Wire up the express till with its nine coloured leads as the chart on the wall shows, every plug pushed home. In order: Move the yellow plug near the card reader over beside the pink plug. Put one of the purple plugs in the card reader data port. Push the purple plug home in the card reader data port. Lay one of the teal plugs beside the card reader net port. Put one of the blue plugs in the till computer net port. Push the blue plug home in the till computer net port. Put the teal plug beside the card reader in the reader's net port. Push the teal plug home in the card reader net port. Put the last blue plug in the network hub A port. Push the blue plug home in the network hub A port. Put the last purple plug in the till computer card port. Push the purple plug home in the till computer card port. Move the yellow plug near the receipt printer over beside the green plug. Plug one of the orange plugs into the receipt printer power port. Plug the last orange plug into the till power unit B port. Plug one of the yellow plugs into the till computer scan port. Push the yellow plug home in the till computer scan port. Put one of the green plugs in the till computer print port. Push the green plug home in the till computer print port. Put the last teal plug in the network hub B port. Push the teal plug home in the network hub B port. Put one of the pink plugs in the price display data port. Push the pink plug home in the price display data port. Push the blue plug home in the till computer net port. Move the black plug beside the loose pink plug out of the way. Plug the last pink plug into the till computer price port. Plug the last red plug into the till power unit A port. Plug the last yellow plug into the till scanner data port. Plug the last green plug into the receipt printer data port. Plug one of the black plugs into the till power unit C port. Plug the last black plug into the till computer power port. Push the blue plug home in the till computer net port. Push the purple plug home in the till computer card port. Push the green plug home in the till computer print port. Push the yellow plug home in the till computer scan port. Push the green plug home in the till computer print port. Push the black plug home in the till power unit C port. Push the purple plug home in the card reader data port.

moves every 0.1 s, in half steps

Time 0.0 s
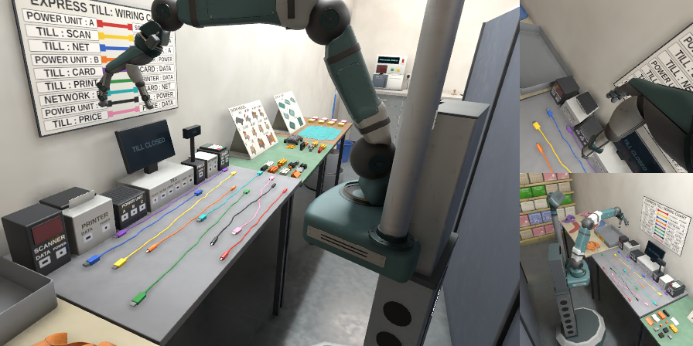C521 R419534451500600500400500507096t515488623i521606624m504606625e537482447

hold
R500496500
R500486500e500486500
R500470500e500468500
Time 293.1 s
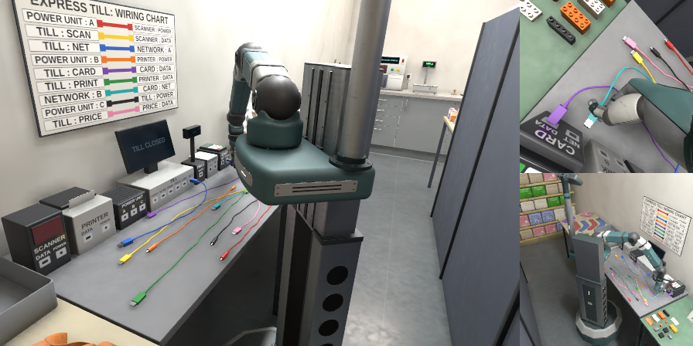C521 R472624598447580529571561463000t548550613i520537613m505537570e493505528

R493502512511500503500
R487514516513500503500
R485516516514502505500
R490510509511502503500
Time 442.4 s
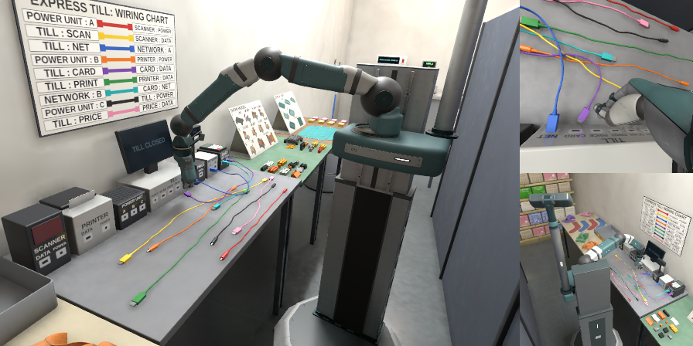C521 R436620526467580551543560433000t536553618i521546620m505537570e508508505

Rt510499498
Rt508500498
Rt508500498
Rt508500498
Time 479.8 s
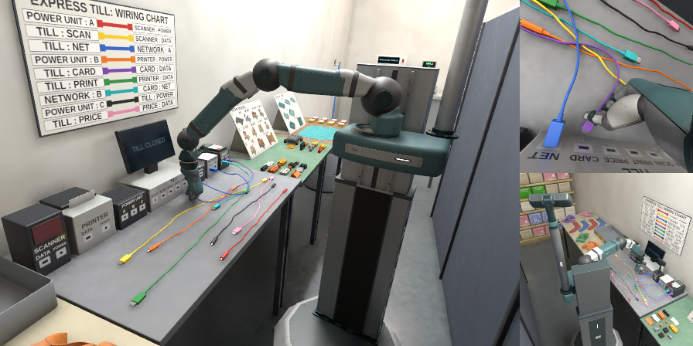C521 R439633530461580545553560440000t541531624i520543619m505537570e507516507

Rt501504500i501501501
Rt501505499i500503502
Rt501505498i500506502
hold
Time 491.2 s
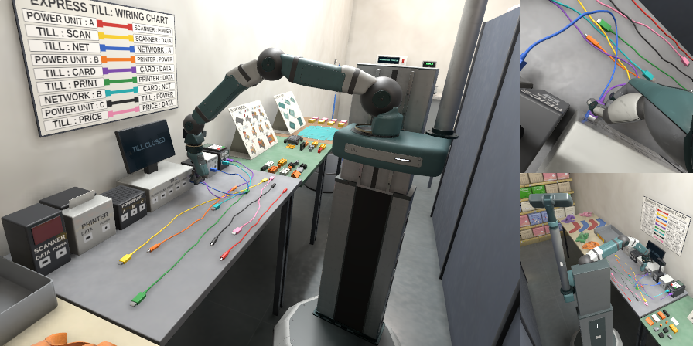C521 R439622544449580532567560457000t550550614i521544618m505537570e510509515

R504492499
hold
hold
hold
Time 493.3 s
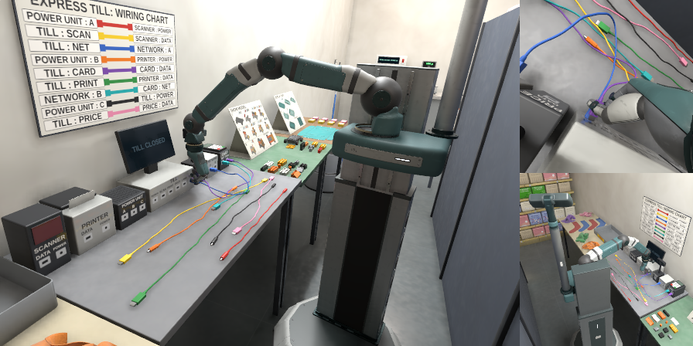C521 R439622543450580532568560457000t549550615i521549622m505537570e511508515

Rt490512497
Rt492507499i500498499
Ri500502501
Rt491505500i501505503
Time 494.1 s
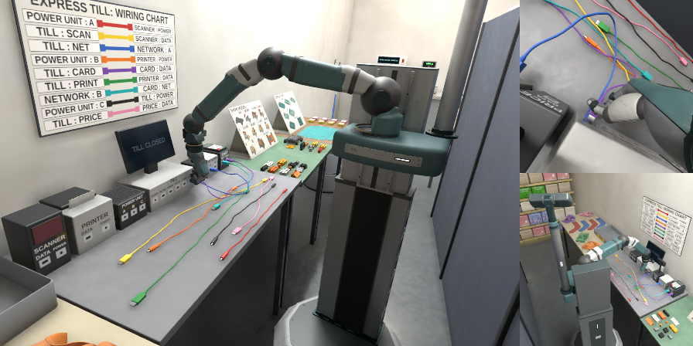C521 R439622543450580532568560457000t551550615i521545619m505537570e511508515

Rt494497503
Rt493497503i500501500
hold
hold
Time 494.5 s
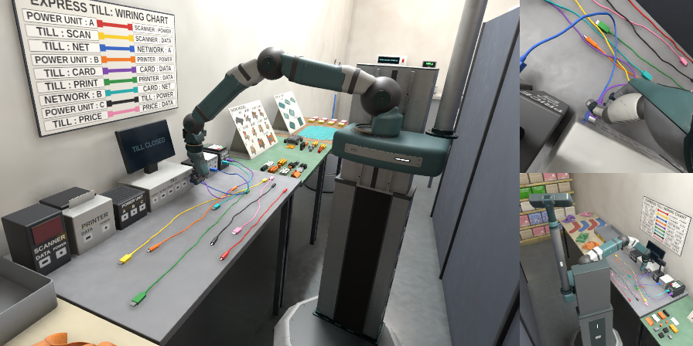C521 R439622543450580532568560457000t550548616i521544619m505537570e511508515

hold
hold
R502496493
R505492488
R502496483500504500500
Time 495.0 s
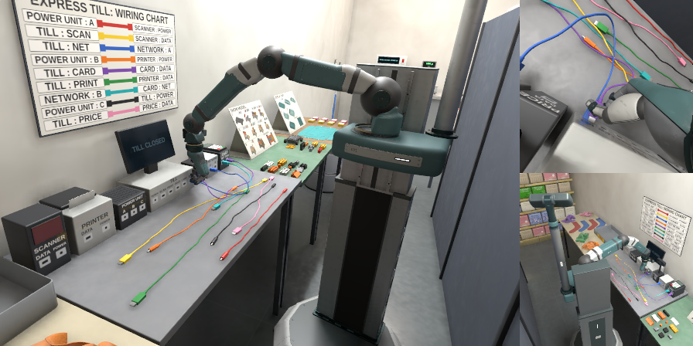C521 R440621542450580532568560457000t550548616i521545619m505537570e511507514

R497502478500506500500
R491506473500508500500
R489506472500508500500
R490510476500506500500
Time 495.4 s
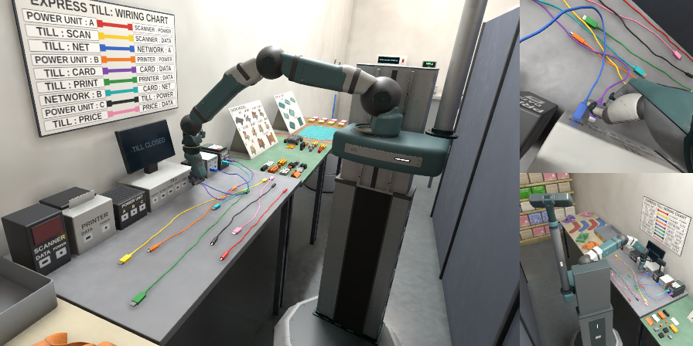C521 R438622537452580535565560453000t550548616i521545619m505537570e510508511

R491514480500504500500
R492516485
R494514491
hold
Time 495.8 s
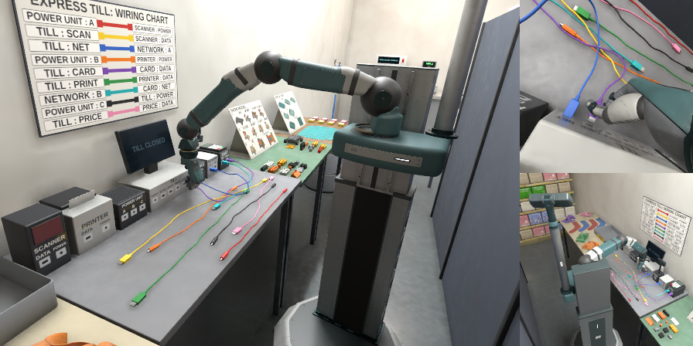C521 R436625534452580536564560452000t550548616i521545619m505537570e508511510

R500502498
hold
hold
R498498500500500498500
R498498500499498496500
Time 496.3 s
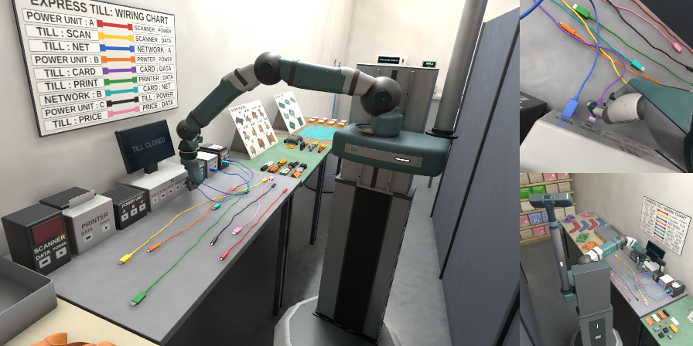C521 R436625534453580536564559452000t550548616i521545619m505537570e508512509

R498500500499498494500
R499500502498500492500
R500500502498500492500
R498500500498498492500
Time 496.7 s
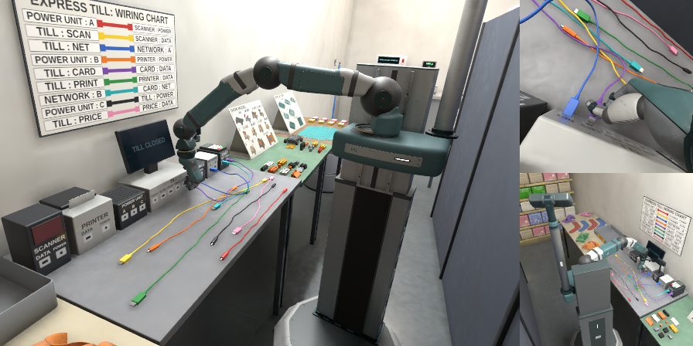C521 R436625534456583535567556452000t550548616i521545619m505537570e508515510

R498500500498498492500
R498500500498500492500
R498498500498500492500
R500500500498500492500
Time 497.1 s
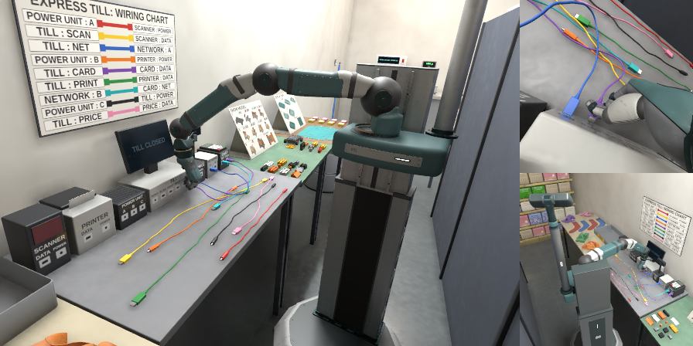C521 R436625534461586533571551451000t550548616i521545619m505537570e507520510

hold
R500500500
hold
hold
R494500501
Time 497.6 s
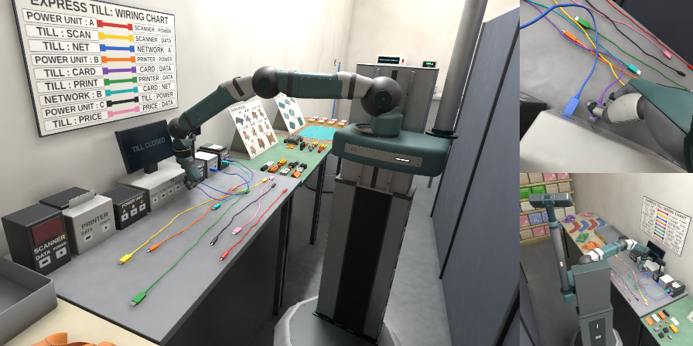C521 R436625534463587533572549451000t550548616i521545619m505537570e507522510

R488502503500498498500
R490502502
R494500501
hold
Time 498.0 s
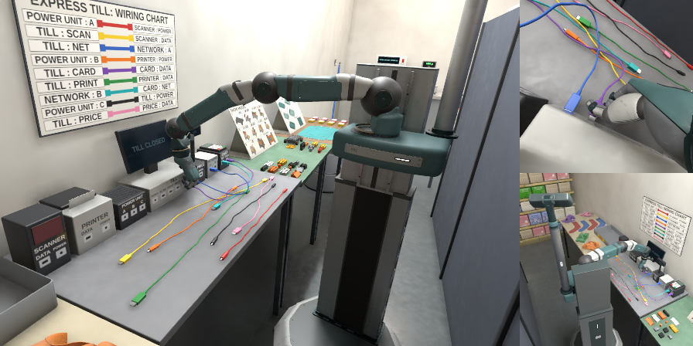C521 R434625534464588532573548451000t550548616i521546619m505537570e507526510

R496500501
R494500501
hold
R497500503
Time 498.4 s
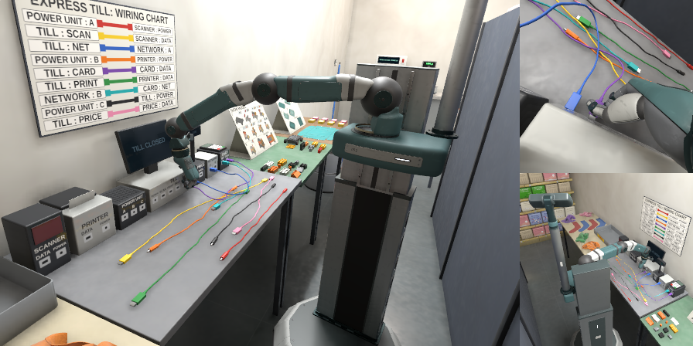C521 R434625534464587532573548451000t550549615i521547620m505537570e507527510

R497500503
R495498503
hold
hold
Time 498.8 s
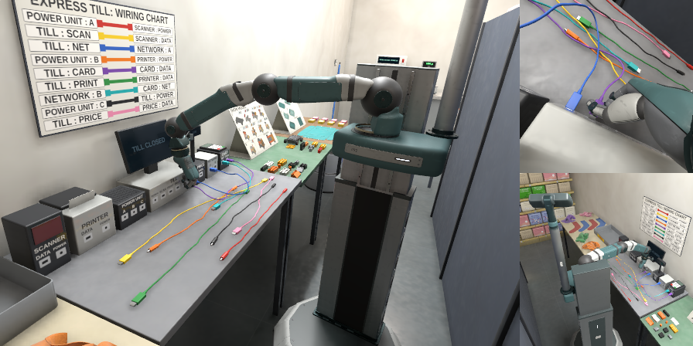C521 R434625535464588532573548451000t550549615i521548620m505537570e507527510

hold
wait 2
R494502501
R494504501
hold
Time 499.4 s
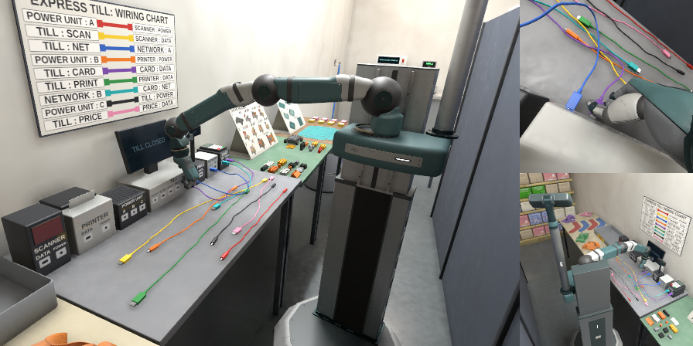C521 R433625535464588532573548451000t550549615i521548620m505537570e507528510

R497502503
hold
hold
R496500501t488507500
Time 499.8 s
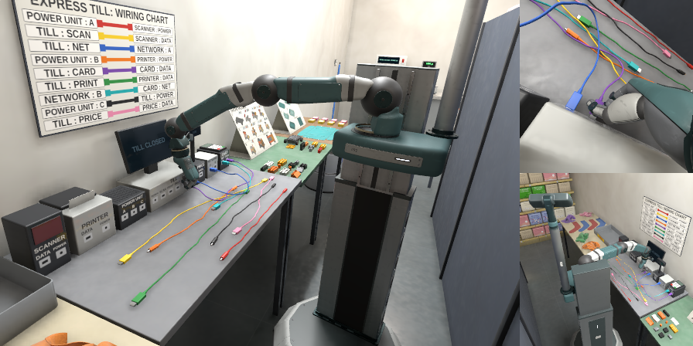C521 R433625535464588532573548451000t550549615i521548620m505537570e507528510

R498500500i500499499
Rt488507500i500500499
hold
Rt490503501
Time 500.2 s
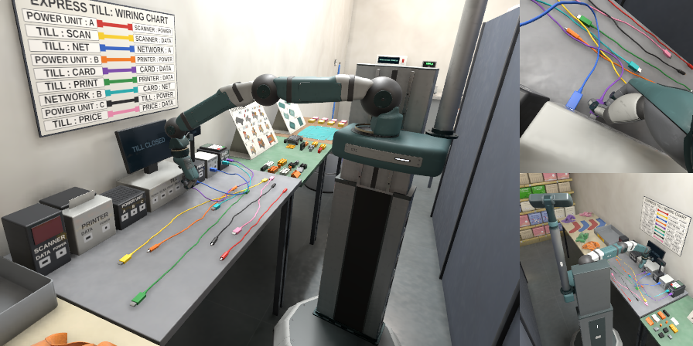C521 R433625535464587532573548451000t548552615i521549620m505537570e507528510

Rt491500502
Rt483498504i500494499
Rt482496505
Rt482495505i499493499
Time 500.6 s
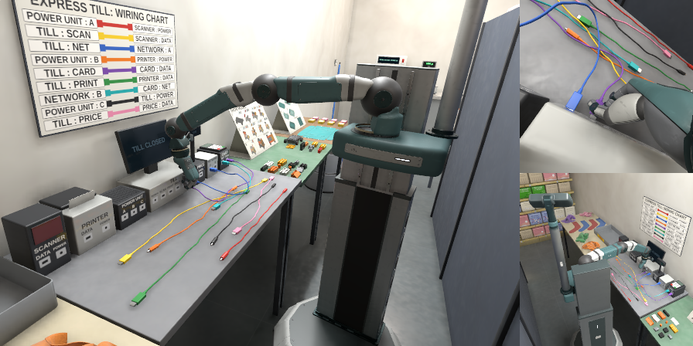C521 R434626535464588532573548451000t548549616i521547620m505537570e507528510

Rt483496505
Rt485496504i499493498
hold
Rt486496503
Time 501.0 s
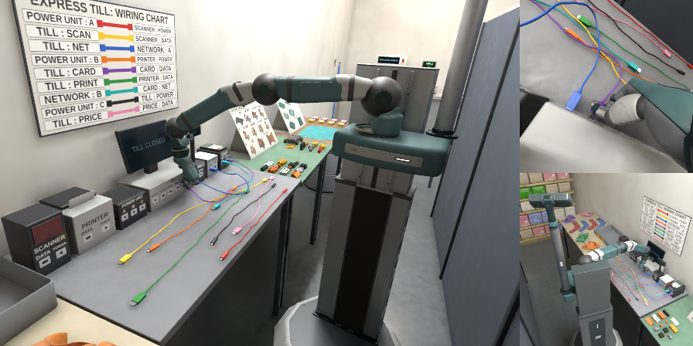C521 R433625534464587532573548452000t544552614i520544621m505537570e507528510

hold
hold
Rt484506502
Rt485510499
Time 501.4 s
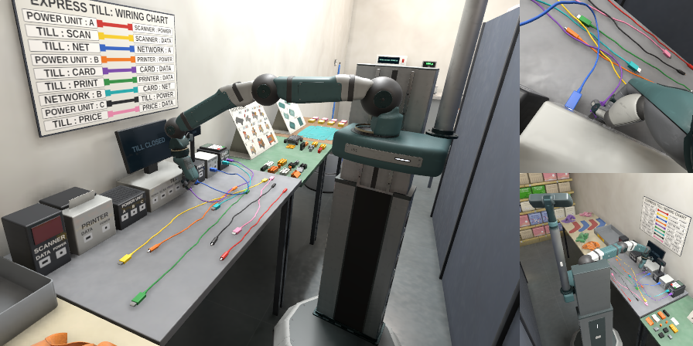C521 R433625534463587532573548452000t543554613i520542620m505537570e507528510

Rt486512497
Rt489505499
Rt491497503
Rt491494505
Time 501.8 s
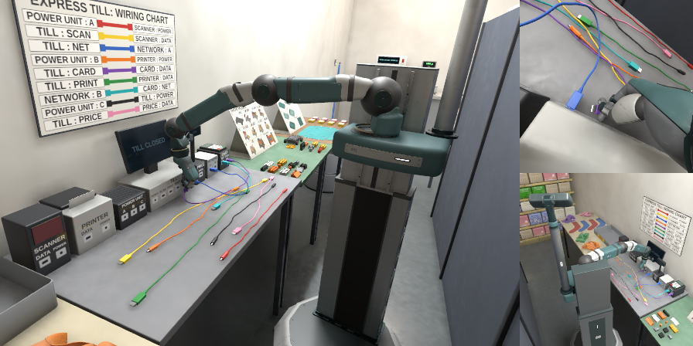C521 R433625535463587532573548452000t534564610i520540619m505537570e507528510

Rt491493506
Rt491493506
hold
hold
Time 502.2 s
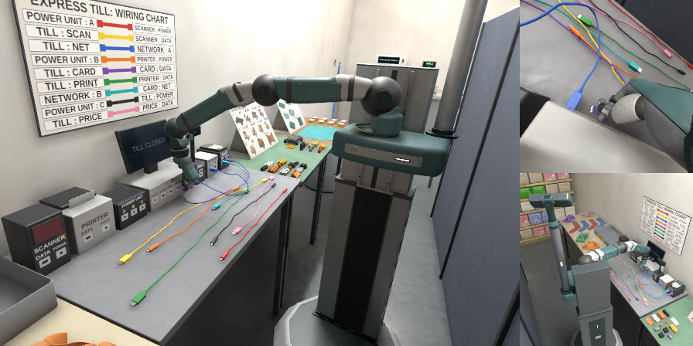C521 R433625535464587532573548452000t534563610i520538618m505537570e507528510

R507500496
R515502494
R518504491
R518508491
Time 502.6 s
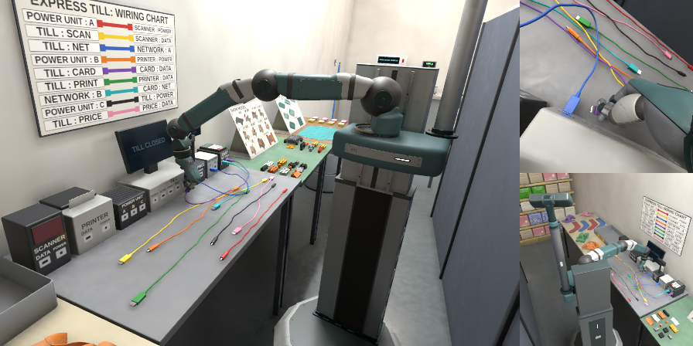C521 R435626534463587532573548452000t534563611i520538618m505537570e507524510

R520510489
R521512486
R523510486
R523508486
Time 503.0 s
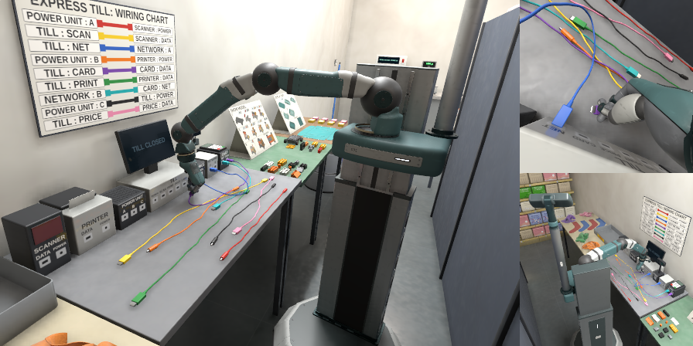C521 R440628531463587532573548452000t534563611i520538618m505537570e507519509

R523506486
R521504486
R513502493
hold
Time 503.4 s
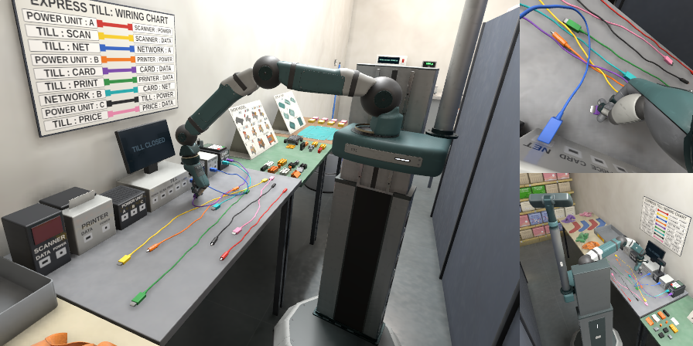C521 R444629528463587532573548452000t534563611i520538617m505537570e508514508

hold
hold
hold
R502506500
R500512500
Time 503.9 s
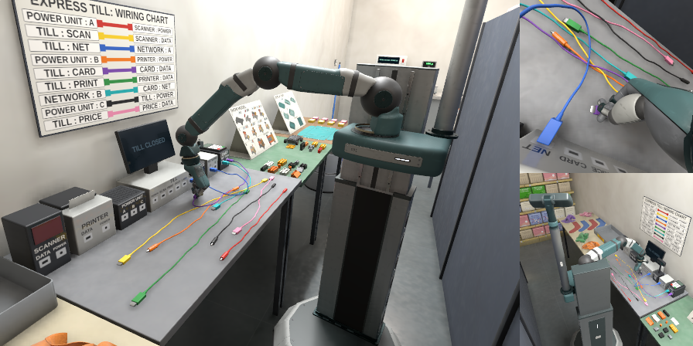C521 R444630529464587532573548452000t534563611i520538617m505537570e507515508

R500510500
hold
hold
hold
Rt499503498
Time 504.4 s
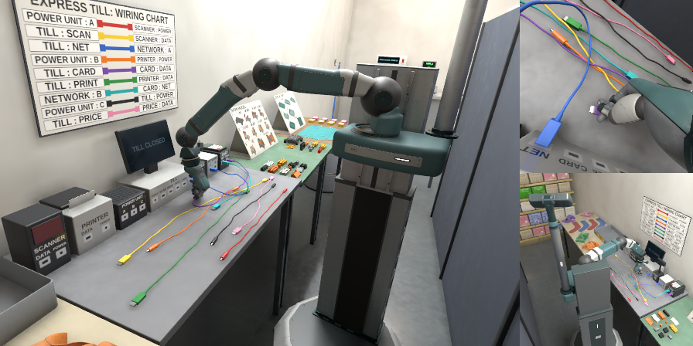C521 R444631529464587532573548452000t534563611i520538617m505537570e507516508

hold
hold
Rt499502499
hold
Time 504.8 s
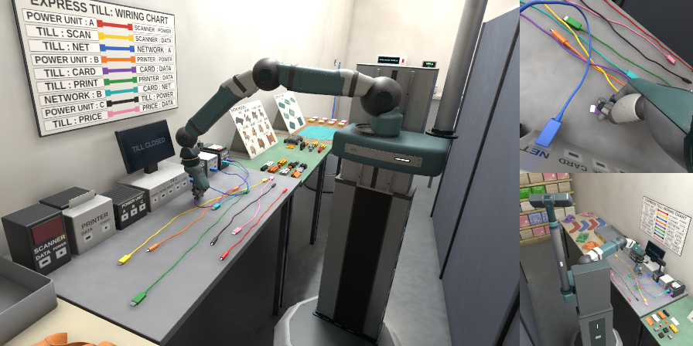C521 R444631529464587532573548452000t536564609i520540619m505537570e507516508

hold
hold
Rt499502499
hold
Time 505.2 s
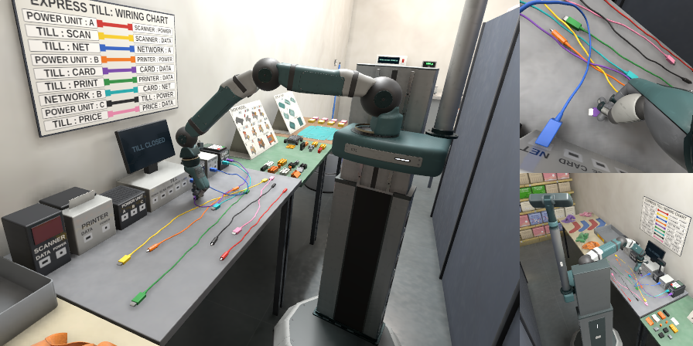C521 R444631529464587532573548452000t536564609i520541619m505537570e507516508

hold
hold
R500486500t502502499
R500474500500502502500
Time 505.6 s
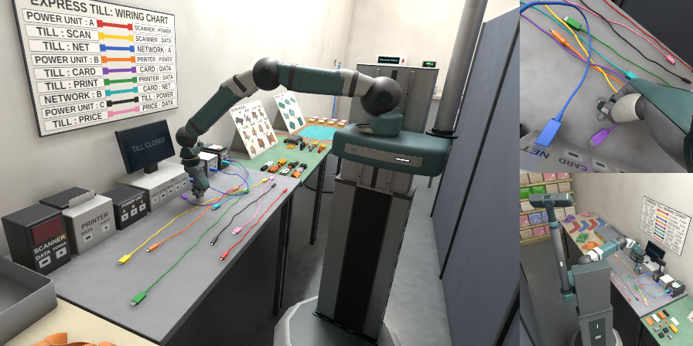C521 R444630529464587532573548452000t537565609i520541619m505537570e507515508

R503474497503508503500
R507478494503516505500t502501499
R511482493504526507500
R513484493504532509500t501501499
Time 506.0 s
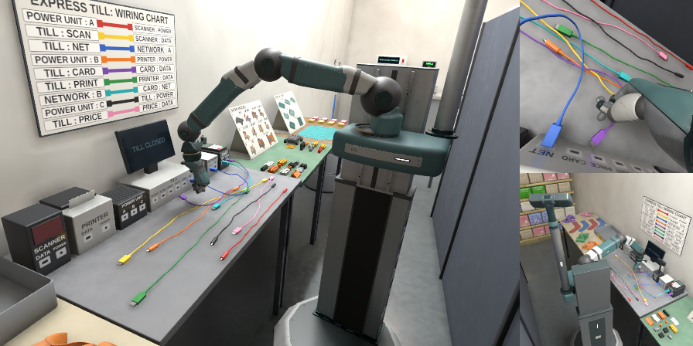C521 R445625528464585539565552445000t539565609i520541619m505537570e509508507

R513484493505534511500t501501499
R513482493505534511500t501501499
R513484493502532510500
R511488493502526508500t501501499
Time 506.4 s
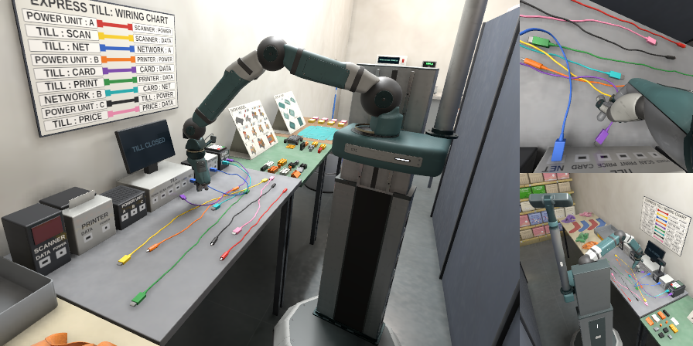C521 R448622527469581550545559433000t541566608i520540619m505537570e510500506

R507494494501516504500t501500499
Rt501500499
Rt501500499
Rt501500500
Rt492501501i501505501
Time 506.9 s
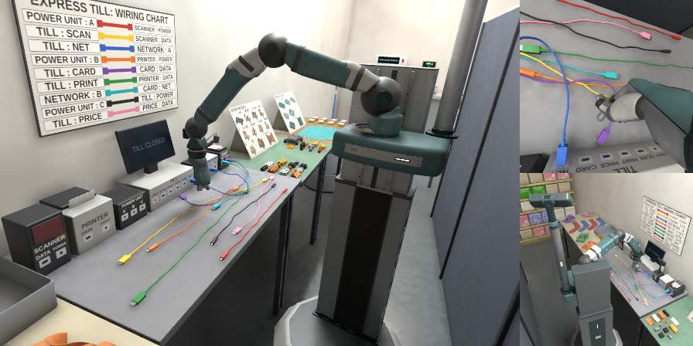C521 R449621526471580552539560430000t542566607i520540619m505537570e511499505

Rt504487509
hold
Rt506488507
Rt506495501
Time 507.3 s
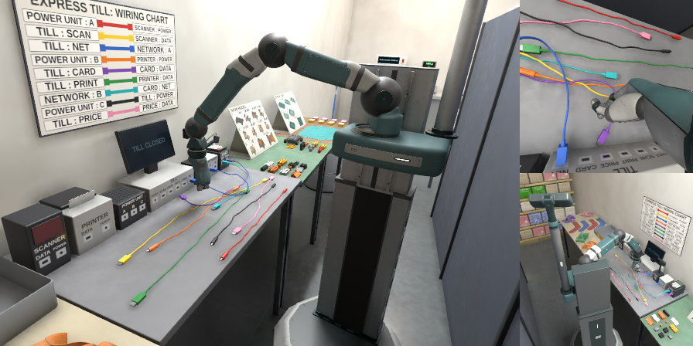C521 R449621526471580552540560430000t545555615i521545620m505537570e511499505

Rt505498499
Rt505499499
Rt505500499
Rt504500499
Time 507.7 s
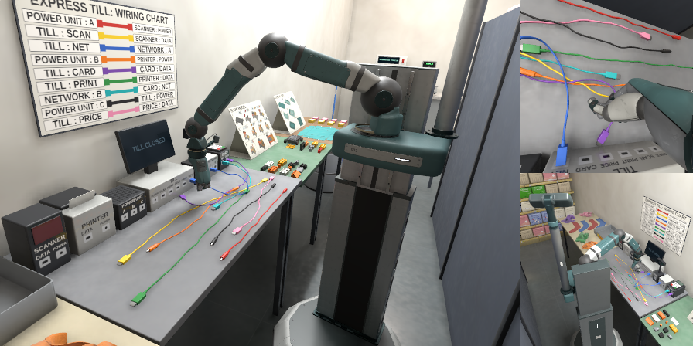C521 R449621526471580552540560430000t550553614i521545620m505537570e511499505

hold
Rt502500499
hold
hold
R480506501
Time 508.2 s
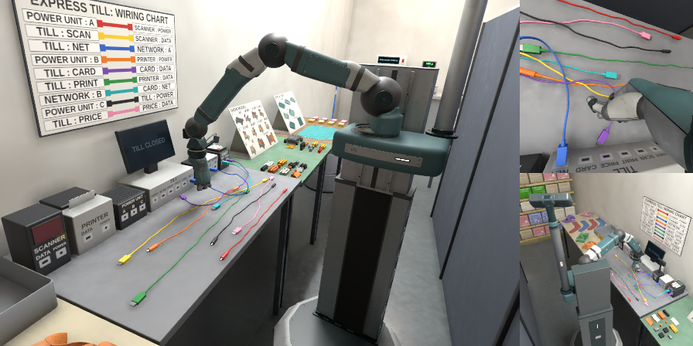C521 R449621526471580552540560430000t554553613i521545620m505537570e511499505

R461514501
R446522499500498500500
R440524499
R440522500
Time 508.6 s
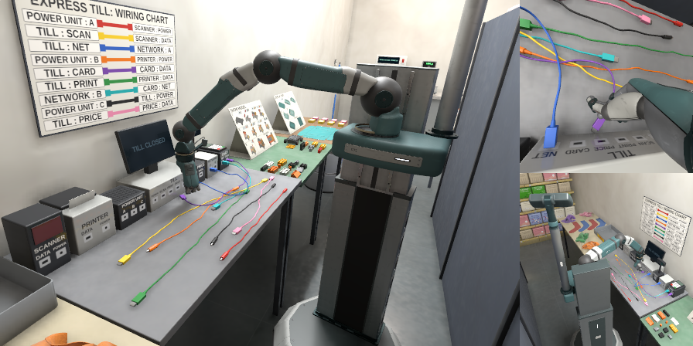C521 R437625526471580552540560431000t554553613i521545620m505537570e508511505

R443522502
R457524500
R471526499500498502500
R484524500
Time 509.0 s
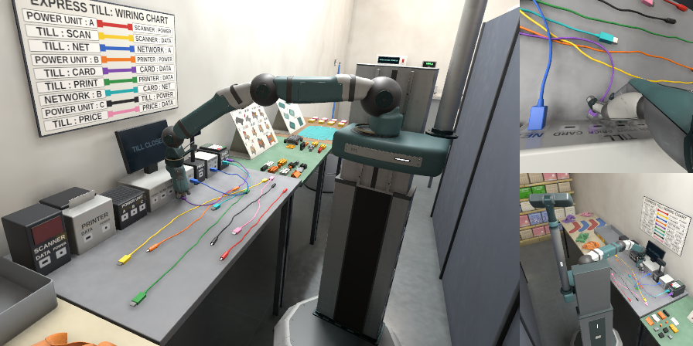C521 R429631526470580552541560431000t554553613i521545620m505537570e506527504

R494522500
R498514500
hold
Rt499500499
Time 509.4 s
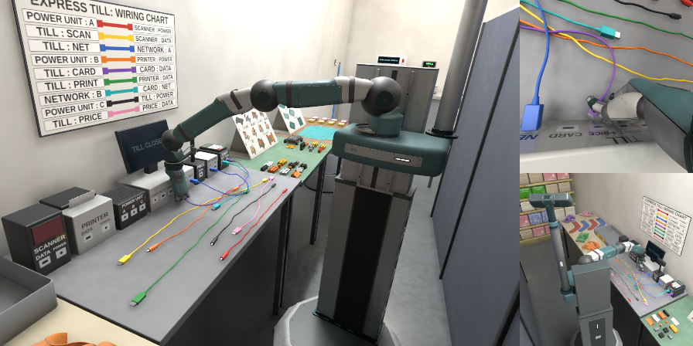C521 R428633526470580552540560431000t554553613i521545620m505537570e506532504

Rt500497499
Rt500496501i500501500
R502502501t500497501i500502500
R505502503t500501500i500501500
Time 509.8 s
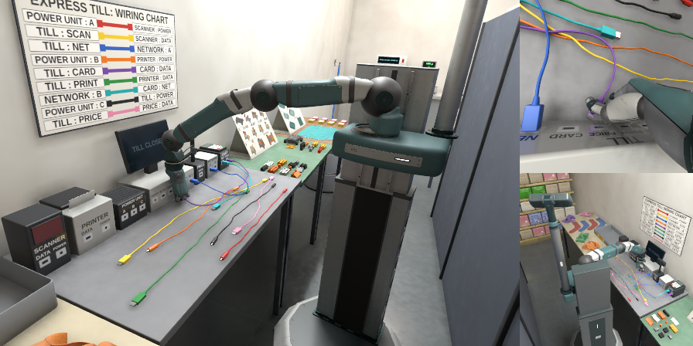C521 R428633527470580552540560431000t554550613i521546620m505537570e506531504

hold
Ri500499500
hold
Ri500499500
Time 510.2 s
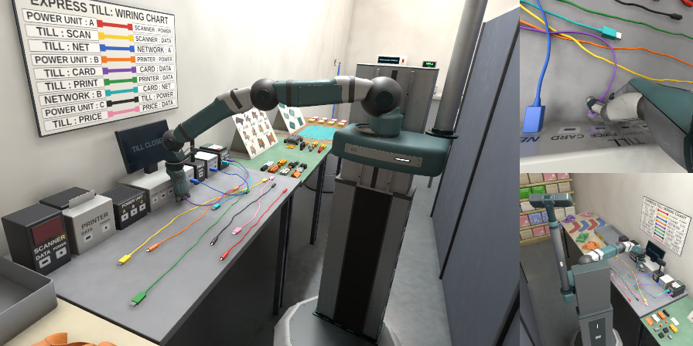C521 R429633527470580552540560431000t554551613i521545619m505537570e506531504

Rt500499500
Rt495499502
Rt496498502i500501500
Rt496500502
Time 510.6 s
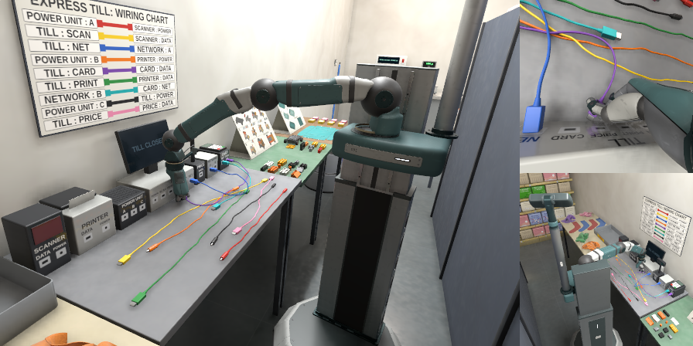C521 R429633527470580552540560431000t552550614i521545619m505537570e506531504

Ri500502501
Ri500502501
Rt498499501
Rt499498501
Rt499497501
Ri500501500
Ri500500501
hold
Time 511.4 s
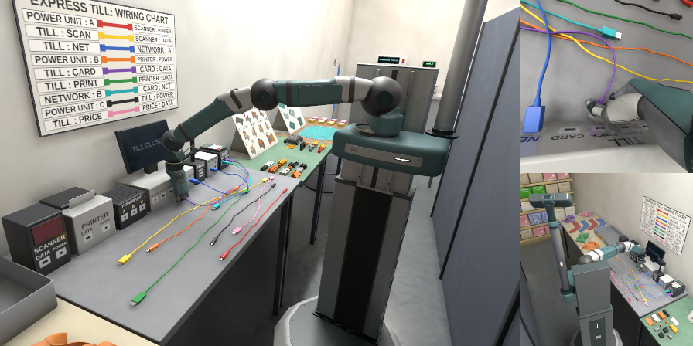C521 R429633527470580552540560431000t552548615i520545620m505537570e506531504

hold
R503490495
R504480493
R504472493
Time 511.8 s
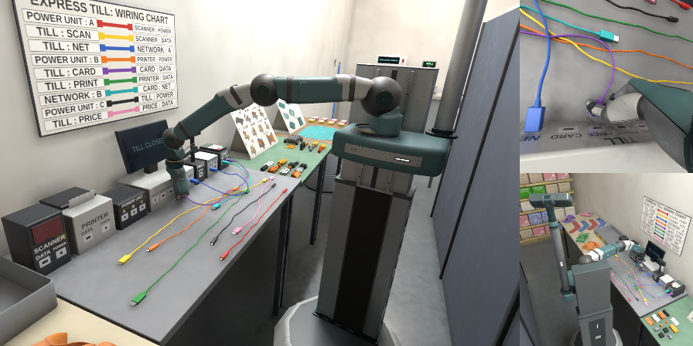C521 R429631526470580552540560431000t551547615i520545621m505537570e506527504

R503472495
R501482498
hold
hold
hold
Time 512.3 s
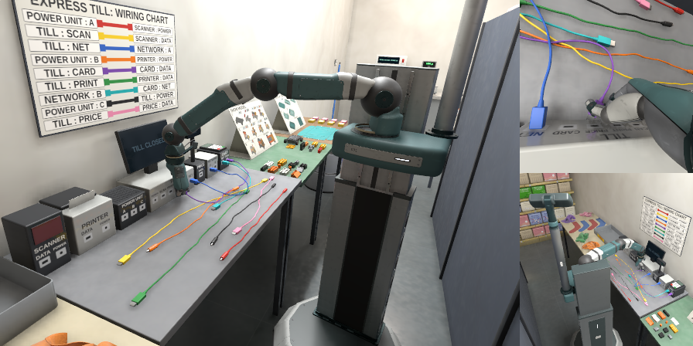C521 R430627525470580552540560431000t551547615i520545621m505537570e506523504

R509486510500494500500
R517472518500486500500
R522464523500482500500
R525466525500480500500
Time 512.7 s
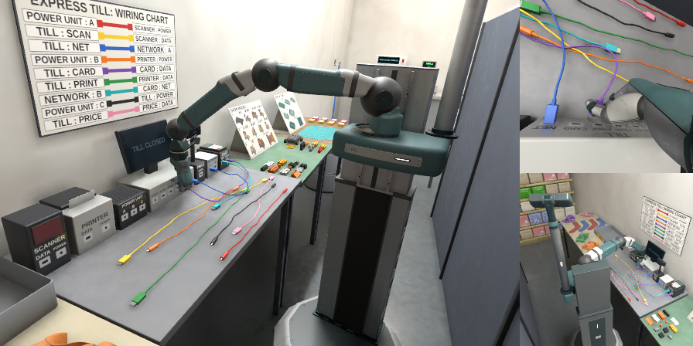C521 R432623528465580549546560435000t551547615i520545621m505537570e507515506

R521474528500478498500
R518484532500476498500
R519494536500474500500
R520498540500472500500
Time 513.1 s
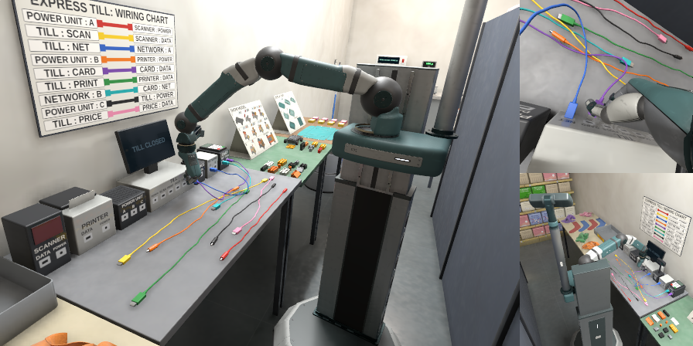C521 R436619535457580542557560444000t551547615i520545621m505537570e509507510

R518500541500472500500
R516502539500472500500
R509506529500480500500
R500510516500490500500
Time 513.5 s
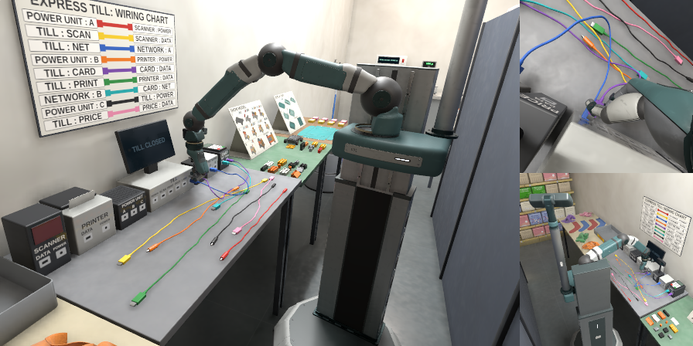C521 R439619542450580533567560456000t551547615i520545621m505537570e511505514

R498508507
hold
hold
R498502500
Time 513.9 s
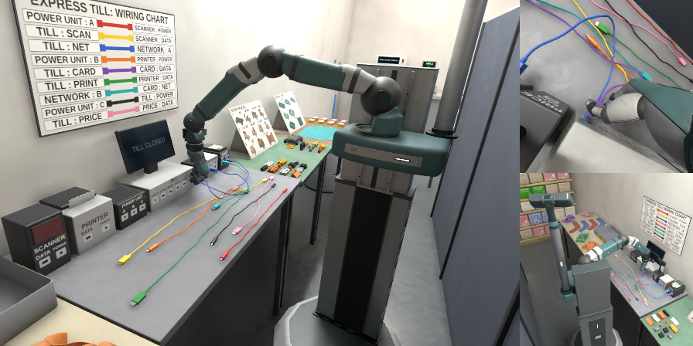C521 R439621543449580532567560457000t551547615i520545621m505537570e511507515

R496506501
R496508501
R500506500500498500500
R500504500
